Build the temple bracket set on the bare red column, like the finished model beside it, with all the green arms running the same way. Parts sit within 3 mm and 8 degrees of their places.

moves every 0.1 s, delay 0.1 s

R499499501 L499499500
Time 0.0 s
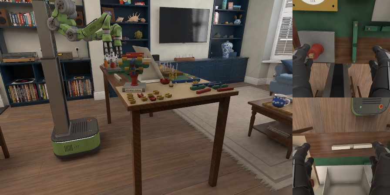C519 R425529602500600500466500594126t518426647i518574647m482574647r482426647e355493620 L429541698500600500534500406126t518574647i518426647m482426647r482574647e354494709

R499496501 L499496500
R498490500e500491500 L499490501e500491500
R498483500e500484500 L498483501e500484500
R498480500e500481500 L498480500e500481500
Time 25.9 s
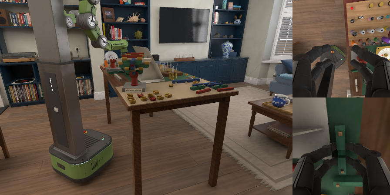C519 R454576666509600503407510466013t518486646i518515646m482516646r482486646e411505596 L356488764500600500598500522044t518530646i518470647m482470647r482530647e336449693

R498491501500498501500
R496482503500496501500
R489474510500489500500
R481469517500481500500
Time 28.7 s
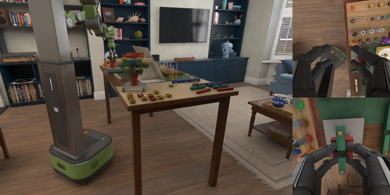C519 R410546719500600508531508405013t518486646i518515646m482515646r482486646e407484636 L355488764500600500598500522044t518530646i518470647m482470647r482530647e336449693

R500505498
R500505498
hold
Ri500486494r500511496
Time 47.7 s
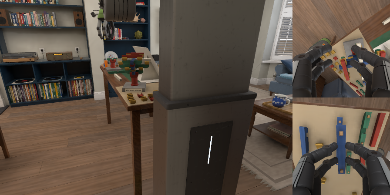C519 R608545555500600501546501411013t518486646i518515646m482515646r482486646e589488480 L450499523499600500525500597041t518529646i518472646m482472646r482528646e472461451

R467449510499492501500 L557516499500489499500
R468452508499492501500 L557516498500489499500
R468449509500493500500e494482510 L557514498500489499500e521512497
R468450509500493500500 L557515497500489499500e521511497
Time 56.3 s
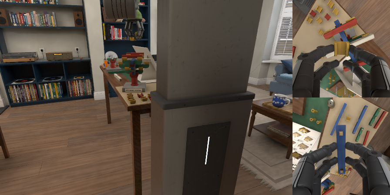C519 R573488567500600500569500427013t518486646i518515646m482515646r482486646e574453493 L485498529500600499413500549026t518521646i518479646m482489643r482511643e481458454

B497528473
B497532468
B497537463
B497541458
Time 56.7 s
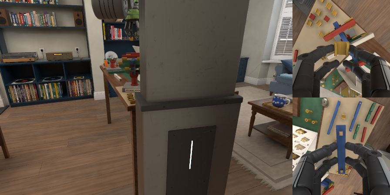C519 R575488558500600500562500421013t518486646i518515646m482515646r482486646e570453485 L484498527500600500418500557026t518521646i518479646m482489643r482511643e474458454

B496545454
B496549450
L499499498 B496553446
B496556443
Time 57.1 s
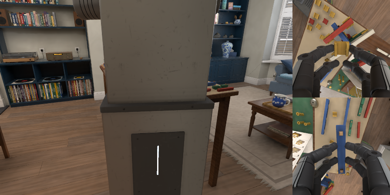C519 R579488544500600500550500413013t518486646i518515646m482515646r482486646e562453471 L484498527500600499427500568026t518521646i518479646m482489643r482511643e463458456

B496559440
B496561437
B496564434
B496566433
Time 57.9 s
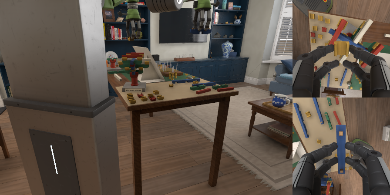C519 R578488507500600500515500401013t518486646i518515646m482515646r482486646e538453446 L483498525500600500456500590026t518521646i518479646m482489643r482511643e439458465

B497571427
B496572427
B496570428
B496570429
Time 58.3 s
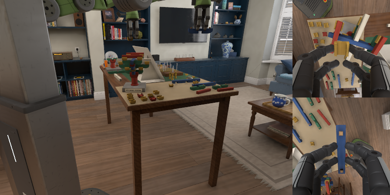C519 R569488483500600500491500400013t518486646i518515646m482515646r482486646e513453433 L482498524500600500480500598026t518521646i518479646m482489643r482511643e424458479

B496568430
B496567431
B496565434
B496563436
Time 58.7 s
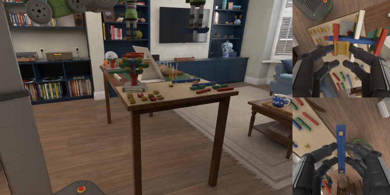C519 R557488465500600500470500405013t518486646i518515646m482515646r482486646e493453428 L481498523500600500501500600026t518521646i518479646m482489643r482511643e414458491

B496560438
B496557442
B496554445
B496551448
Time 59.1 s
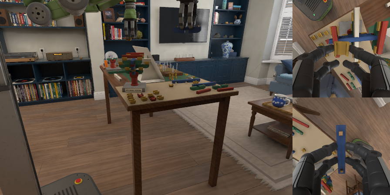C519 R545488452500600500453500412013t518486646i518515646m482515646r482486646e475453427 L480498523500600500519500598026t518521646i518479646m482489643r482511643e409458503

B496547452
B496543457
B497538461
B497533466
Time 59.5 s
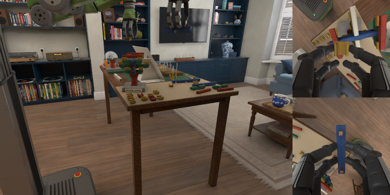C519 R533488444500600500441500419013t518486646i518515646m482515646r482486646e461453429 L479498523500600500532500595026t518521646i518479646m482489643r482511643e406458513

B497529470
B498525475
B498520480
B499514485
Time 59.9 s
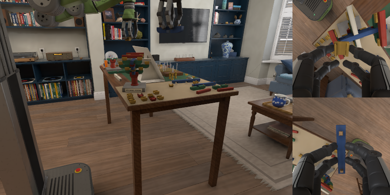C519 R526488439500600500434500425013t518486646i518515646m482515646r482486646e453453431 L479498523500600500540500591026t518521646i518479646m482489643r482511643e405458519

B499509490
hold
hold
hold
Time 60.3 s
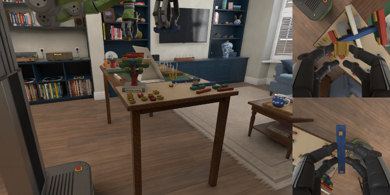C519 R524488438500600500432500426013t518486646i518515646m482515646r482486646e452453431 L478498523500600500543501590026t518521646i518479646m482489643r482511643e405458520

hold
hold
hold
hold
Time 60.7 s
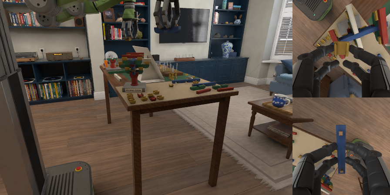C519 R524488438500600500433500426013t518486646i518515646m482515646r482486646e452453431 L479498522499600500543500590026t518521646i518479646m482489643r482511643e405458520

B502502502
B506505505
B512509510
B518513514
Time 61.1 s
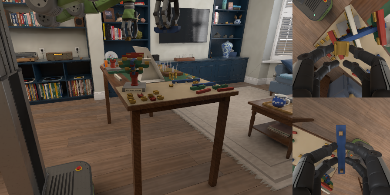C519 R525488440500600500433500426013t518486646i518515646m482515646r482486646e454453435 L479498525500600500542500591026t518521646i518479646m482489643r482511643e406458523

B523518519
B527522523
B531525527
B535528530
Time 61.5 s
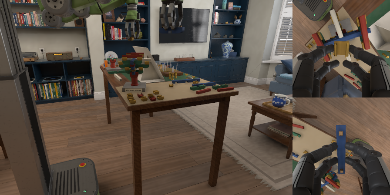C519 R533488463500600500438500422013t518486646i518515646m482515646r482486646e463453455 L482498545499600500536500593026t518521646i518479646m482489643r482511643e409458539

B539532534
B542535536
B545537539
B547539541
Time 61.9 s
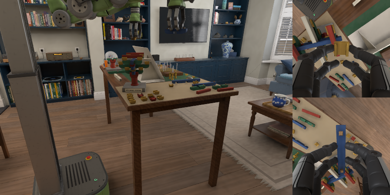C519 R543488501500600500446500416013t518486646i518515646m482515646r482486646e475453487 L484498577500600500526500597026t518521646i518479646m482489643r482511643e412458565

B549540542
B550541543
B550542544
B550542544
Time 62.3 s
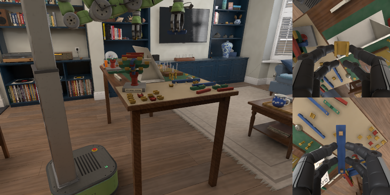C519 R551488550500600500458500409013t518486646i518515646m482515646r482486646e484453527 L482498618499600500513500599026t518521646i518479646m482489643r482511643e412458596

B550542543
B550541543
B548540542
B546538540
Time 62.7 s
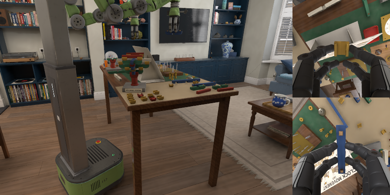C519 R551488600500600500470500405013t518486646i518515646m482515646r482486646e488453568 L474498658500600500500500600026t518521646i518479646m482489643r482511643e407458627

B543536537
B541533535
B537530532
B533527529
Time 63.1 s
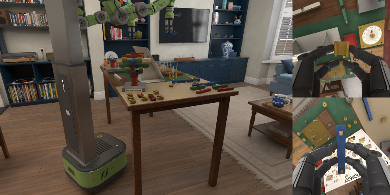C519 R547488638500600500480500402013t518486646i518515646m482515646r482486646e488453594 L465498688500600499490501600026t518521646i518479646m482489643r482511643e403458647

B529523525
B524519521
B519515517
B514512512
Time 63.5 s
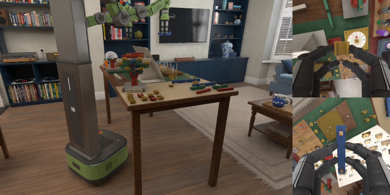C519 R541488669500600500488500401013t518486646i518515646m482515646r482486646e486453622 L454498712500600499482501598026t518521646i518479646m482489643r482511643e395458667

B510507507
B504503503
hold
hold
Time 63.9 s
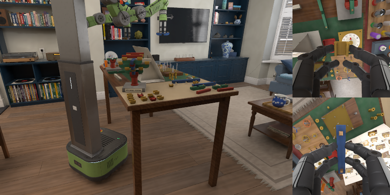C519 R539488676500600500490500401013t518486646i518515646m482515646r482486646e485453627 L452498718500600499480501598026t518521646i518479646m482489643r482511643e394458670

hold
hold
hold
hold
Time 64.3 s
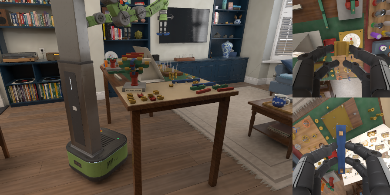C519 R539488675500600500490500401013t518486646i518515646m482515646r482486646e485453627 L452498716500600500480500598026t518521646i518479646m482489643r482511643e395458670

hold
hold
hold
R487501501500503500500 L487501501500497500500
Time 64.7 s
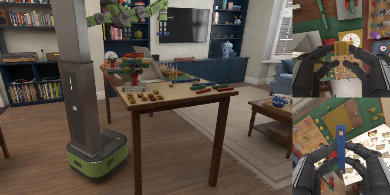C519 R539488676500600500490500401013t518486646i518515646m482515646r482486646e485453627 L452498717500600499480500598026t518521646i518479646m482489643r482511643e394458670

R475506506500506500500e486504500 L474506505500494500500
R462513511500509500500e478507498 L461512509500490500500
R452517514500511500500e473510499 L451516512500488500500i500511496
R447519515500513500500e471513498 L445519513500486500500e485510498
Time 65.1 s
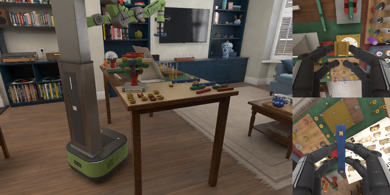C519 R528492680500600500480500402013t518486646i518515646m482515646r482486646e476456626 L441502720500600500470500595026t518521646i518479646m482489643r482511643e385463669

R446520516500513500500e472511498 L444520512500486500500
R447521515500513500500 L445520512500486500500
R448522515500514500500 L445520512500485500500
R449521515500514501500e477516502 L446519512500485501500
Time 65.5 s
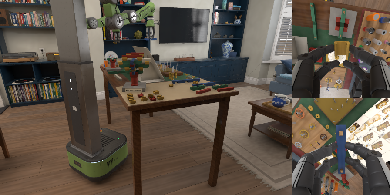C519 R505501688501600500461501408013t518486646i518515646m482515646r482486646e463463626 L417511727501600499450501587026t518521646i518480646m482489643r482511643e373470666

R448522515500513501500 L446520511500486501500
R447521515500513501500 L446519511500486501500
R447521514500514500500 L445520511500486501500
R447521513500514500500 L444519511501486501500
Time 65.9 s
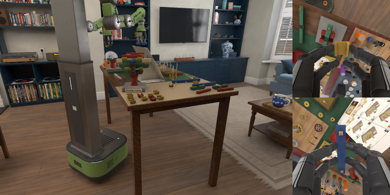C519 R483511696501600500443500418013t518486646i518515646m482515646r482486646e454471627 L393519733501600499432501574026t518521646i518480646m482489643r482511643e365476664

R447521513500513501500 L446518510501486501500
R447521513501513501500 L453516508500487501500
R447521513501513500500 L461513506500490501500
R448520513500513501500 L471509505501493501500
